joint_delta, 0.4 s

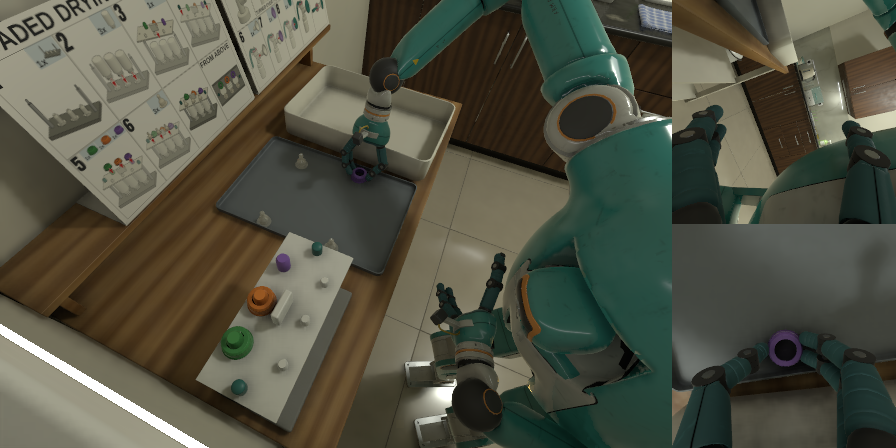R joints 55 116 -74 117 -65 38 -140, 338 -455 26, 16 23 -96, 82 -58 0, 33, tips 0 -25 145, 12 25 146, -12 25 147. L joints 2 -1 -31 121 71 -83 88, 159 -140 45, -31 -94 -12, -40 1 92, 126, tips 0 75 145, 12 -74 147, -12 -74 147. Torso joints 450. Base. Camera 472 116 630, -8 -56 -82, -100 8 4

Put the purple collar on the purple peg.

R508514512508509517503485t500506499i500496499m500495499
